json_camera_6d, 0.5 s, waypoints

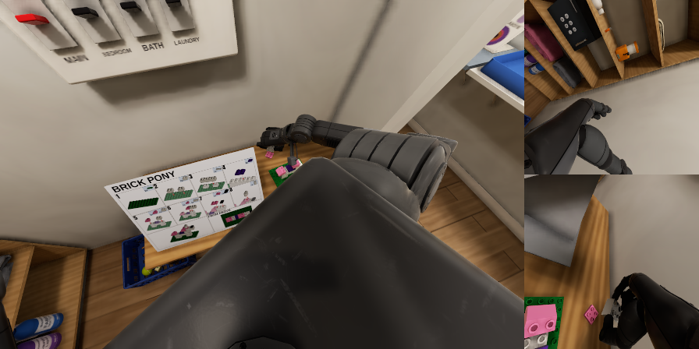R 35 -111 748, 4 18 98, -98 -17 7, 16, tips 18 25 107, 17 67 108, 7 45 62, -10 42 56, -22 41 51. L -634 75 308, -52 -81 27, 81 -57 -15, 96, tips 15 12 123, 21 -106 124, 4 -106 125, -13 -107 122, -28 -104 102. Base. Head -44 62. Camera 1437, 0 -47 -88
{"right": {"position": [0.035, -0.111, 0.748], "rotation": [-0.181, 0.969, -0.166, -0.983, -0.170, 0.074], "gripper": 0.016, "thumb": [0.018, 0.025, 0.107], "index": [0.017, 0.067, 0.108], "middle": [0.007, 0.045, 0.062], "ring": [-0.010, 0.042, 0.056], "little": [-0.022, 0.041, 0.051]}, "left": {"position": [-0.634, 0.075, 0.308], "rotation": [-0.274, -0.146, -0.951, 0.808, -0.570, -0.146], "gripper": 0.096, "thumb": [0.015, 0.012, 0.123], "index": [0.021, -0.106, 0.124], "middle": [0.004, -0.106, 0.125], "ring": [-0.013, -0.107, 0.122], "little": [-0.028, -0.104, 0.102]}, "base": [0.000, 0.000, 0.000], "head": [-0.768, 1.081]}

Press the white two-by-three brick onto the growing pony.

{"right": {"position": [0.132, -0.094, 0.714], "rotation": [-0.719, 0.694, 0.022, -0.641, -0.676, 0.363], "gripper": 0.001, "thumb": [0.018, 0.036, 0.102], "index": [0.020, 0.054, 0.103], "middle": [0.007, 0.045, 0.062], "ring": [-0.010, 0.042, 0.057], "little": [-0.021, 0.041, 0.052]}, "left": {"position": [-0.633, 0.075, 0.307], "rotation": [-0.274, -0.145, -0.951, 0.808, -0.571, -0.146], "gripper": 0.096, "thumb": [0.015, 0.012, 0.123], "index": [0.021, -0.106, 0.124], "middle": [0.004, -0.106, 0.125], "ring": [-0.013, -0.107, 0.122], "little": [-0.028, -0.104, 0.102]}, "base": [0.000, 0.000, -0.001], "head": [-0.766, 1.080]}
